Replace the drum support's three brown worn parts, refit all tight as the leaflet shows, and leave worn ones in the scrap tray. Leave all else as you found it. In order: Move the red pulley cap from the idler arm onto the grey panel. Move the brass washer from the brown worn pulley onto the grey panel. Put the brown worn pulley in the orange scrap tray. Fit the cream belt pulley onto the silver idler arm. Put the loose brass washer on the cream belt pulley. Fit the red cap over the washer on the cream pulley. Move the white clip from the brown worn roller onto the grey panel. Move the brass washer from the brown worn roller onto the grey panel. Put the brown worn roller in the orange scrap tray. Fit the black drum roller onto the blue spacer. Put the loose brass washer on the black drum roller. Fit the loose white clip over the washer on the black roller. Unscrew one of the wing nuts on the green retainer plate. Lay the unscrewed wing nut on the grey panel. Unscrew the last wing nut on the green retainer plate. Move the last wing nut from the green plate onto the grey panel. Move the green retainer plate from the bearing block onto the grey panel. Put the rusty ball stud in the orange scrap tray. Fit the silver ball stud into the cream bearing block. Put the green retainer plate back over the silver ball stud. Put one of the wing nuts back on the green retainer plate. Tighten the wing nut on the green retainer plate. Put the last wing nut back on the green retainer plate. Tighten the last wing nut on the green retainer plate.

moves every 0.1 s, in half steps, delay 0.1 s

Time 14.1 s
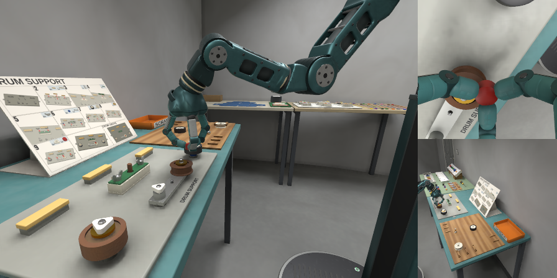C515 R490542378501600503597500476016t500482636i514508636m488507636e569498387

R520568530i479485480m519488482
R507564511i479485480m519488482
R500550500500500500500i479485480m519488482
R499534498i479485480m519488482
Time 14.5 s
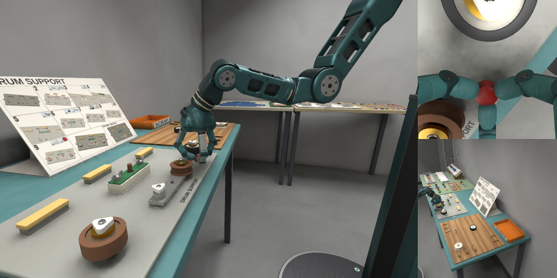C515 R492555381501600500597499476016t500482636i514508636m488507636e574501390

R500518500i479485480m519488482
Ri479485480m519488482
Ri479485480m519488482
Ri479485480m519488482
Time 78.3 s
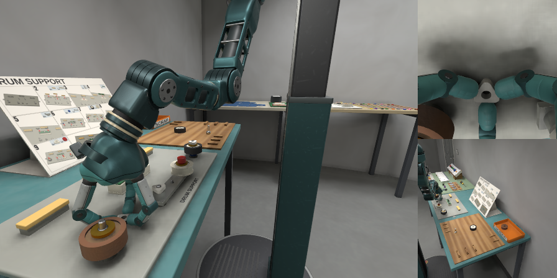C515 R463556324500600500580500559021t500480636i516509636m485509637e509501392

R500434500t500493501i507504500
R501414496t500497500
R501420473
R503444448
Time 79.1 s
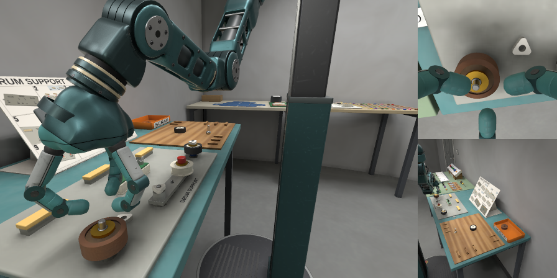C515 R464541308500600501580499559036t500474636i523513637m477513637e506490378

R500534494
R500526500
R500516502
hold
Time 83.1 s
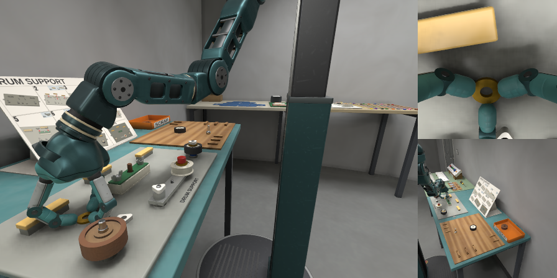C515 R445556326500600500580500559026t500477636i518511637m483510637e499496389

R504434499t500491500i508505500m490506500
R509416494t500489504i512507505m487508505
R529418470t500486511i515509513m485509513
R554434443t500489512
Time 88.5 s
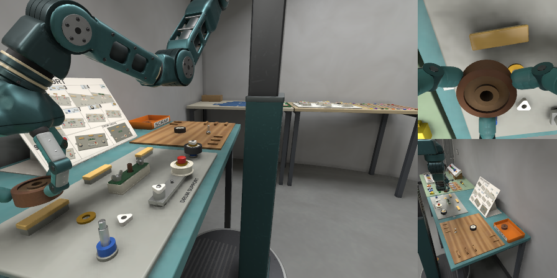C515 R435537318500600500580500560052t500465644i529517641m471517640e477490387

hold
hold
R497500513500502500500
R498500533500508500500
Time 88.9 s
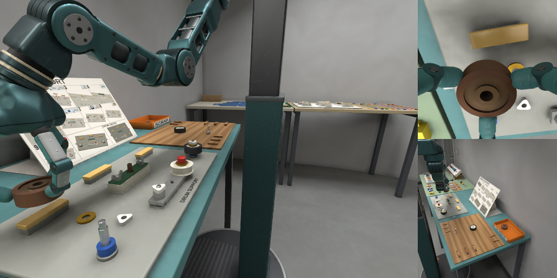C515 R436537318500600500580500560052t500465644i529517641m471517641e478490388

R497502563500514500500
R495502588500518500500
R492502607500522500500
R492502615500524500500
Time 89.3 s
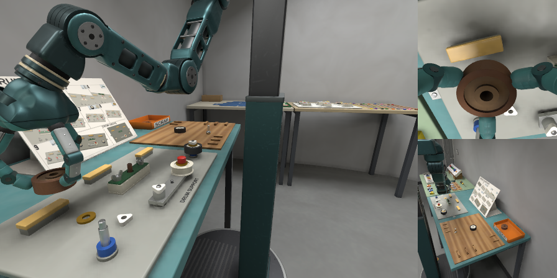C515 R435537332500600500586500551052t500465644i529517641m471517641e480499399

R492502615502526500500
R492502615502526500500
R492502615502526500500
R492504615502524500500
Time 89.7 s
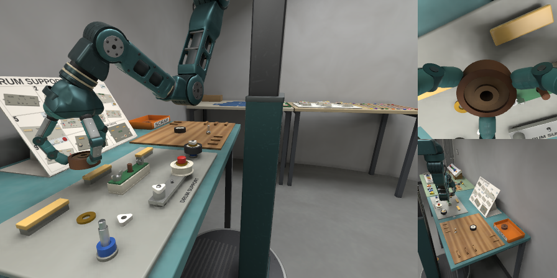C515 R433538359500600499595500532052t500465644i529517641m471517641e484507414

R492504615502524500500
R492502615502526500500
R492502615502528500500
R491502614502526500500
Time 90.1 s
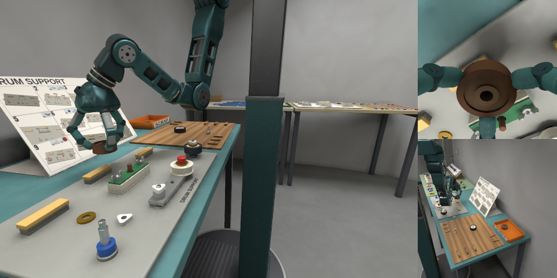C515 R431538379500600499599500517052t500465644i529517641m471517641e489511427

R492504615502526500500
R492502615502526500500
R492502615502528500500
R491502614500528500500
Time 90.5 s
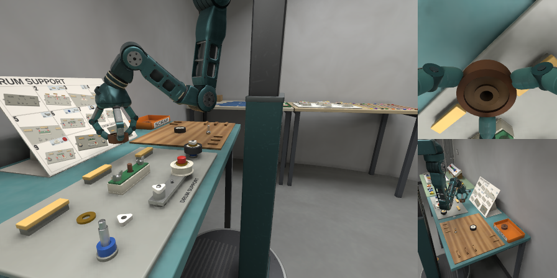C515 R430539403500600500600500498052t500465644i529517641m471517641e495513437

R492502615500528500500
R492502615502530501500
R494502615502530501500
R498504616502530500500
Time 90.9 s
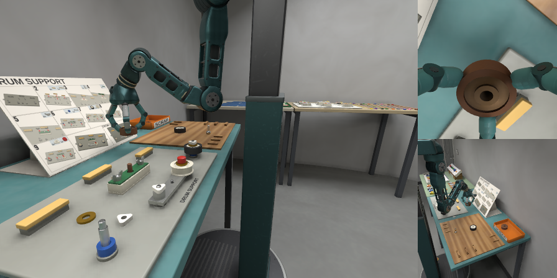C515 R428539427500600499597500477052t500465644i529517641m471517641e501514441

R504502614502530500500
R514502614502532501500
R520502613502532501500
R524502613502532500500
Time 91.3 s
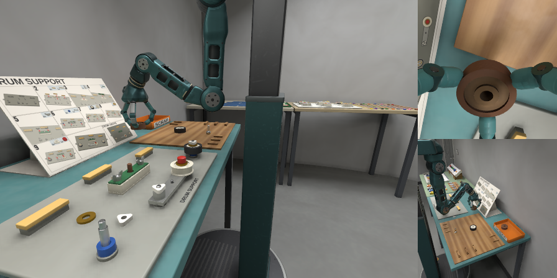C515 R430540451500600499590500456052t500465644i529517641m471517641e504514441

R522502614502532500500
R519502615502532500500
R506502614502532500500
R491502614502532500500
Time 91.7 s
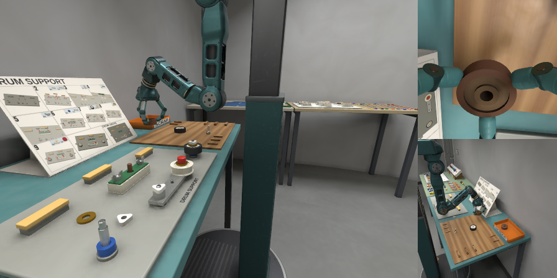C515 R435540474500600499577499437052t500465644i529517641m471517641e501514442

R474502612504528499500
R460502611504522499500
R451502607502518500500
R448502606502516500500
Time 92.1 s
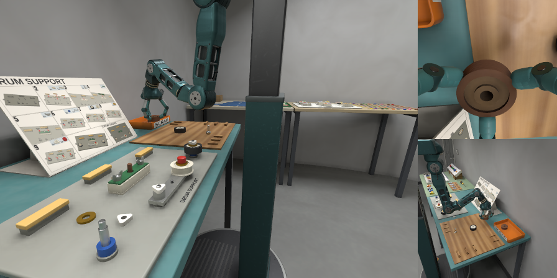C515 R429541497500600499564499423052t500465644i529517641m471517641e487512452

R448500604502514500500
R450500603502514501500
R448500604502514501500
R448502604502514501500
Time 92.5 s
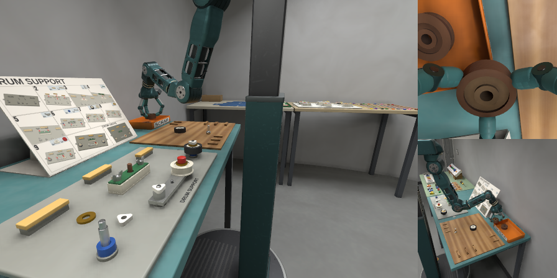C515 R419541519501600499556499417052t500465644i529517641m471517641e474505466

R448500604500514502500
R449500599500514502500
R455500585502512501500
R466500562502508500500
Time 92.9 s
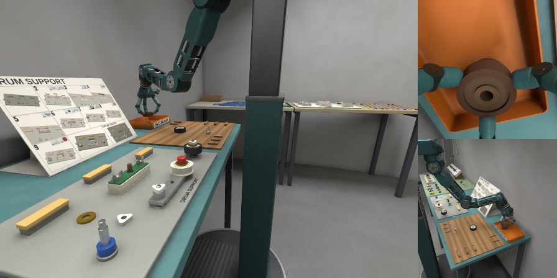C515 R408542542500600499546499411052t500465644i529517641m471517641e463493481

R478498536
R489496513502502501500
hold
hold
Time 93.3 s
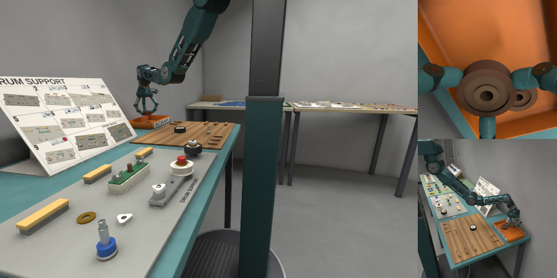C515 R406542547500600500544500410052t500465644i529517641m471517641e460489484

hold
hold
R498514499
R499528496
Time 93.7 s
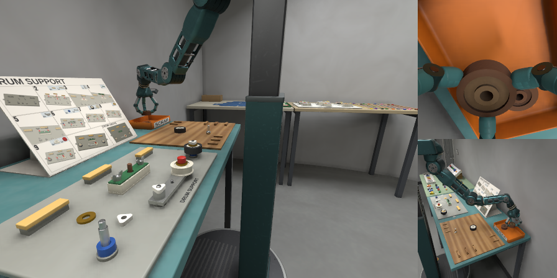C515 R406542547500600500544500410052t500465644i529517641m471517641e460489484

R499538496
R500540498
R500540500
R500538500
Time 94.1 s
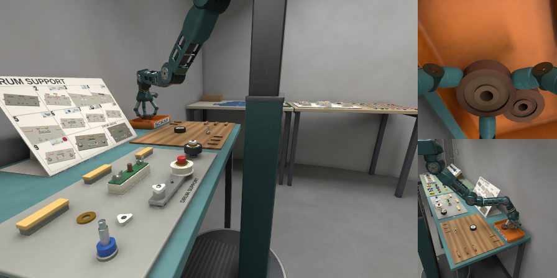C515 R406550546500600500544500410052t500465644i529517641m471517641e460489484

R500530502
R500520500
R500510500
hold
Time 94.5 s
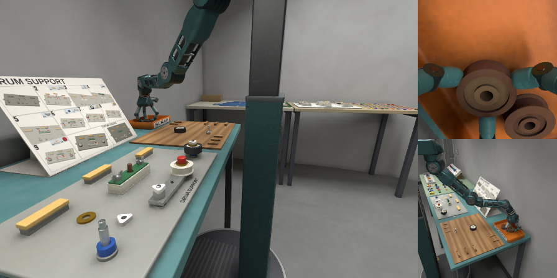C515 R406556546500600500544500410052t500465644i529517641m471517641e460488484

hold
R500502500i496497498m504497498
Rt500502500i498499500m502499500
Rt500499501i500500501m500500501
R502500500t500498502i501501502m499501502
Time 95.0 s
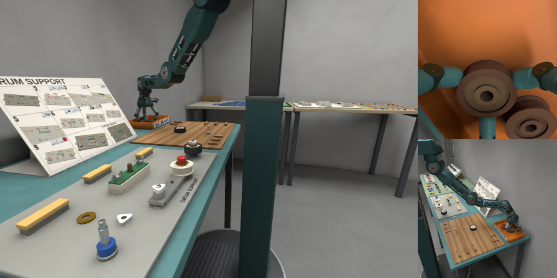C515 R405556546500600500544500410053t500464644i530517641m470517641e460488484

R502484500t500498502i502501503m498501503
R501464498t500497503i502501504m498501504
R505434495t500495506i504502507m496502507
R515422484500504500500t500496504i504502505m496502506
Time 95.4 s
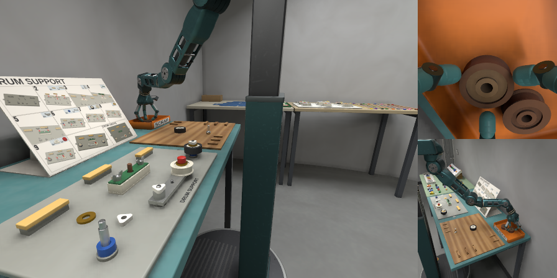C515 R406549546500600500544500410061t500460649i533519647m467519646e461490483

R541444459500514500500m497502504
R570480433500522498500t500500499i502501501
R585502419498526499500t500500499
R587504418498526500500
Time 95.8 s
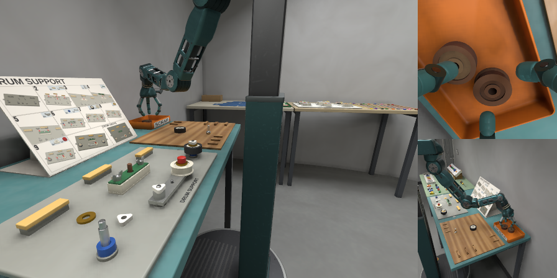C515 R420541532500600500530501405067t500458650i536521650m464521650e470501473

R587506418498526499500
R588508416500526498500
R586510416500526498500
R587510418500526498500
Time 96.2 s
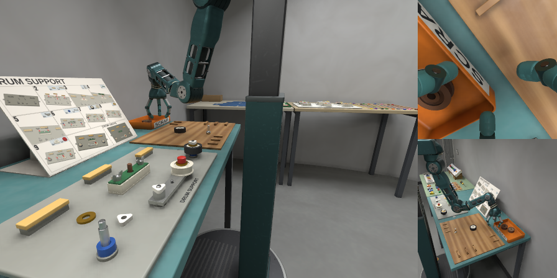C515 R436543517499600501514501401067t500458650i536521650m464521650e484510458

R587512418498526499500
R585514419498526499500
R583514421498526499500
R578514425500524498500
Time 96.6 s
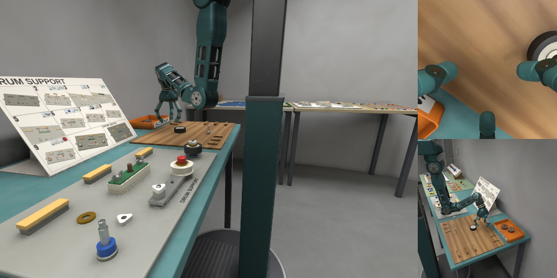C515 R453545501499600500496500400067t500458650i536521650m464521650e499514444

R563510439500520498500
R545508458500514498500
R524504480
hold
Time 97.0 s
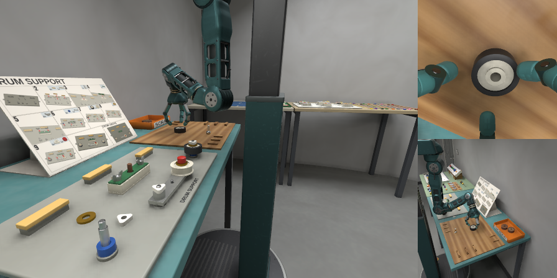C515 R463546491500600501485501401067t500458650i536521650m464521650e509513436

R500500500
hold
R500502498
R500506494
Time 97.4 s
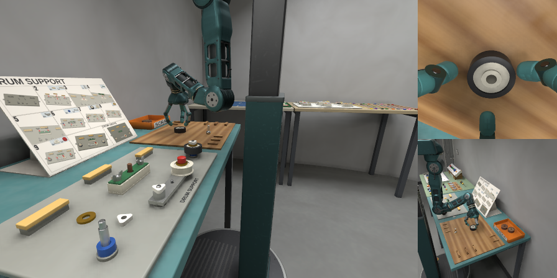C515 R463547491500600500485500401067t500458650i536521650m464521650e509513436

R500514492
R500528494
R499536496
R500534498
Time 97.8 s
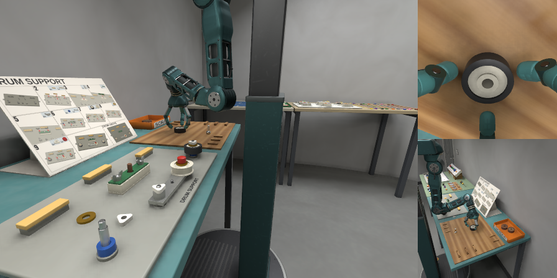C515 R463552490501600500485500401067t500458650i536521650m464521650e512513435

R500524500
R500512500
hold
hold
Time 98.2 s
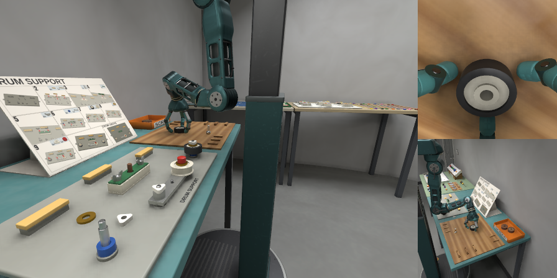C515 R463555490500600500485500401067t500458650i536521650m464521650e512513434

Rt500504494i496498493m504498493
hold
Rt500504494i496498493m503498493
Rt500504494i496498493m503498493
Ri496498494m504498494
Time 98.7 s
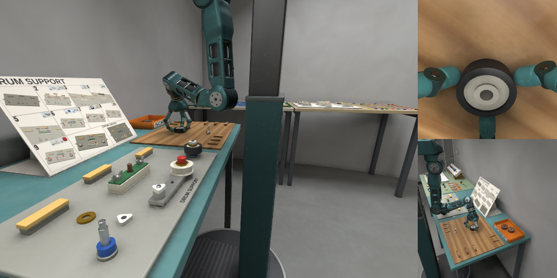C515 R463555490500600500485500401056t500463642i531518641m469518641e512513434

Ri496497495m504498495
Rt500500504i498499501m502499501
Rt500502504i495497501m504497501
Rt500506501i492496499m507496499
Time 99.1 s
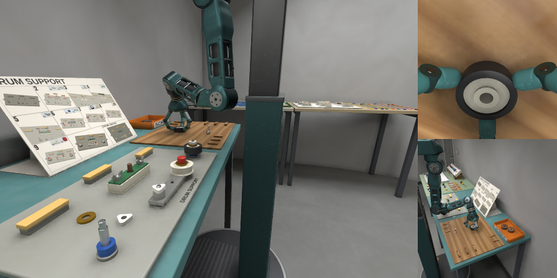C515 R463555490500600500485500401054t500463644i530517640m470517640e512513434

hold
R498492499t500506498m507496497
R492478494500498500500
R472470478500490500500
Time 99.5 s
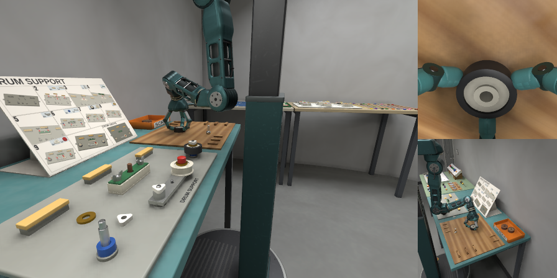C515 R463553489500600500486500401052t500465644i529517640m471517640e512513435

R444476456500480500500m507496498
R424484435498472500500
R415488424498468500500
R416490418498466500500
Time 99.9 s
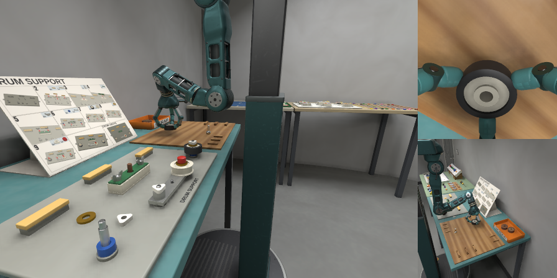C515 R449549478500600500503500400052t500465644i529517640m471517640e508514440

R420490411498466500500
R429488405498464500500
R438488400498464500500
R448488393498464500500
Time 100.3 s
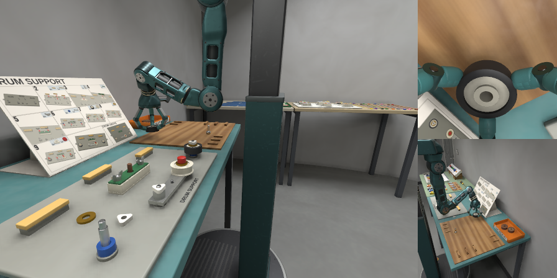C515 R434547458501600500528500404052t500465644i529517640m471517640e500514441

R460490388498462500500
R475490385498462500500
R491488383498460500500
R505488381498460500500
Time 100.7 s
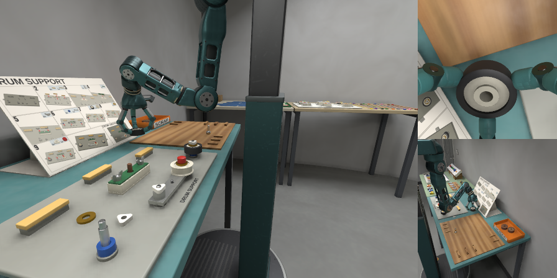C515 R428544435500600501553500415052t500465644i529517640m471517640e495513439

R518488384498458500500
R527490386498458500500
R531488387498458499500
R531488387498460499500t500506497i494496498m506496498
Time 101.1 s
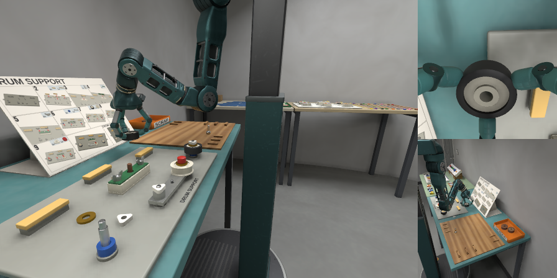C515 R433542411500600501575501434052t500465644i529517640m471517640e494513435

R532490389498458499500
R534490388498460500500
R534488388498466500500
R533488386498472499500
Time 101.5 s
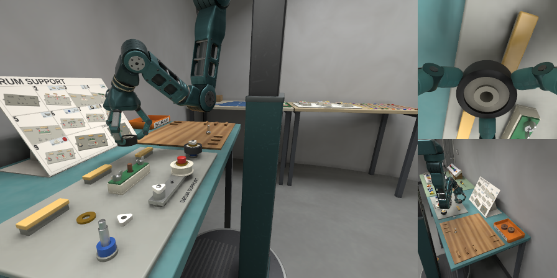C515 R440540388499600501590501457052t500465644i529517640m471517640e492512427

R533490386500474498500
R533492386500476498500
R533492386498478500500
R533494386498480500500
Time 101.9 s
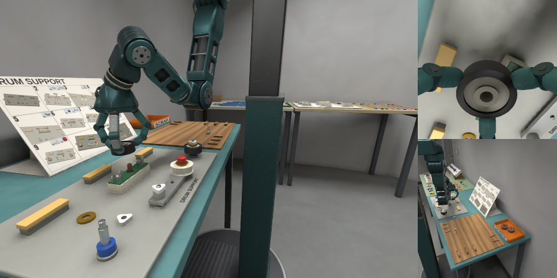C515 R447538365500600501596500473052t500465644i529517640m471517640e490508414

R535494386498480499500
R535494386498478499500
R534496388498478500500
R533496386498478500500
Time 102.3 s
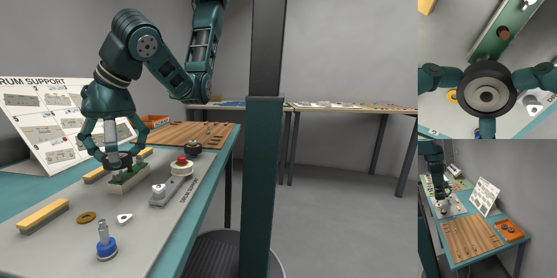C515 R454537341500600501599500488052t500465644i529517640m471517640e490501399

R533496386498480500500
R531494387498478500500
R532494391498478499500
R528496406498480499500
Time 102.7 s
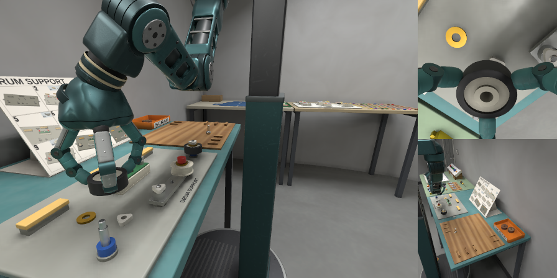C515 R461536318500600500600500503052t500465644i529517640m471517640e491489382

R521496429498486500500
R514498455498492500500
R505498480
hold
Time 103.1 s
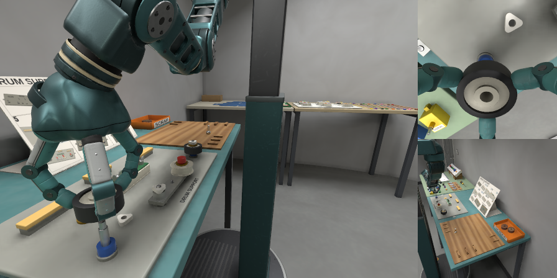C515 R464536307500600500599500511052t500465644i529517640m471517640e492481375

hold
hold
hold
R498510500
R498522499
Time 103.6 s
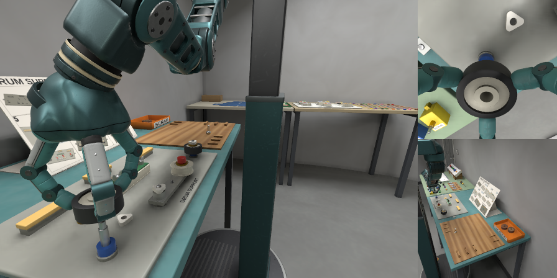C515 R464536308500600500599500510052t500465644i529517640m471517640e492481375

R498530500
R498528500
R498530500
R500530500
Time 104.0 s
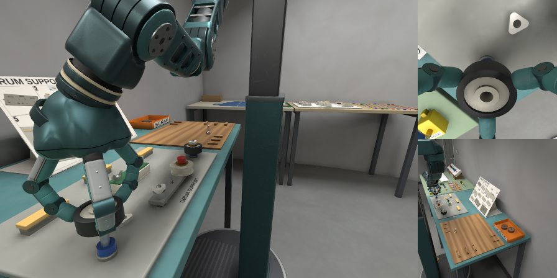C515 R463543308500600500599500510052t500465643i529517640m471517640e492481375

R500528500
R500530500
R500524500
R500516500
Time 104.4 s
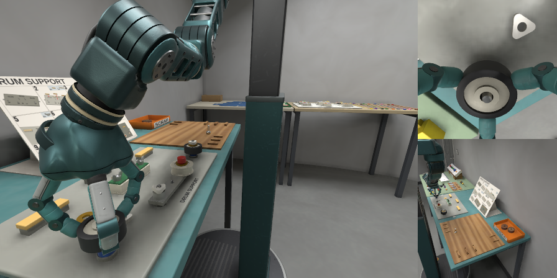C515 R464548307500600500599500510052t500465643i529517640m471517640e492479374

hold
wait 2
R500502500t500503499i497498499m503498499
Rt500501500i499500500m501500500
Rt500499501i501500501m499500501
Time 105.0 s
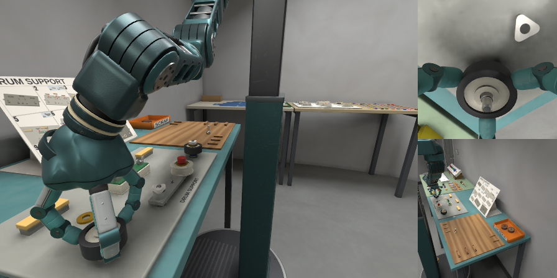C515 R464550307500600500599500510052t500465643i530517640m471517640e492479373

R498500500t500499502i501501503m499501503
R498490500t500497504i502501504m498501504
R500478500t500498504i502501505m498501505
R500462500t500496504i503502505m497502505
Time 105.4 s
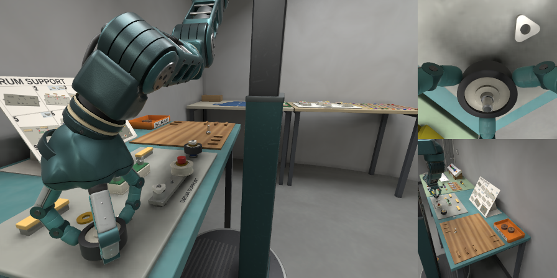C515 R463548307500600500599500510058t500462647i532518644m468518644e492480374

R500454502t500497502i503502504m497502504
R500456502t500498500
R500466502
R500482500
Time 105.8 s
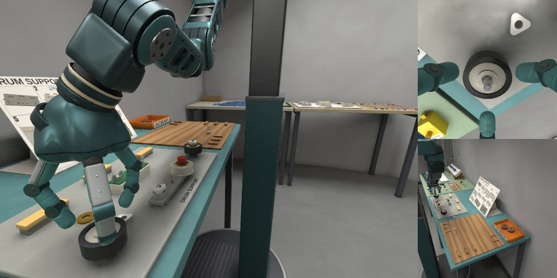C515 R463540307500600499599500510065t500459649i536521648m465520649e492481375

R500494500
hold
hold
R493498506500494500500t500504495i495497493m504497493
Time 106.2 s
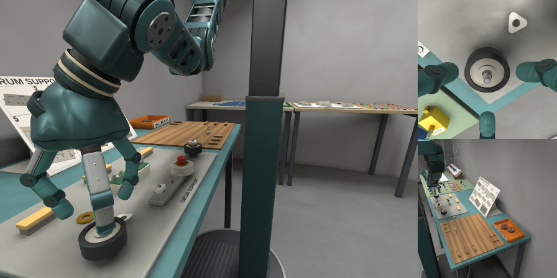C515 R463538307500600500599500510065t500459649i536521648m465520649e492481375

R485494514500488500500t500508490i490494488m509495488
R474490527500480500500t500512489i490494489m509495489
R468490535500474500500t500509493i493496494m508496494
R461494541500468500500i499499498m502499498
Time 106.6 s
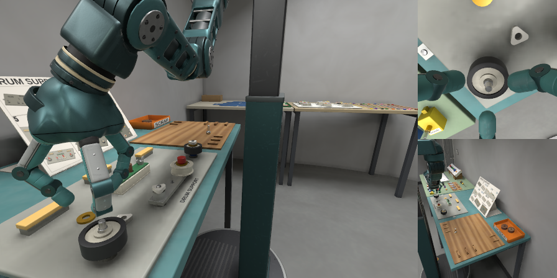C515 R458536313500600500597500526040t500472637i524514637m475514637e490487381

R457500544500466500500t500502499i498499500m503498500
R457516544500466500500t500500501i498499499m502499499
R459532543500466500500t500495504i495497498m505497498
R461544541500468500500t500499500i499500500m501500500
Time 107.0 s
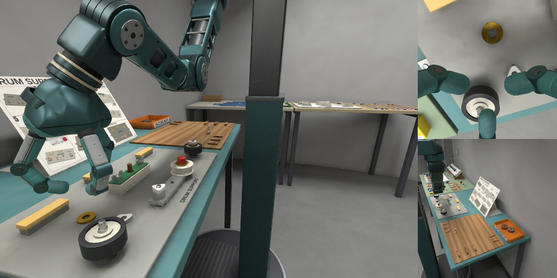C515 R450539321500600500589500546037t500471639i522513636m478513636e486495391

R464546538500470500500t500503498
R475544525500480500500t500504497
R487538514
R497524505500498500500
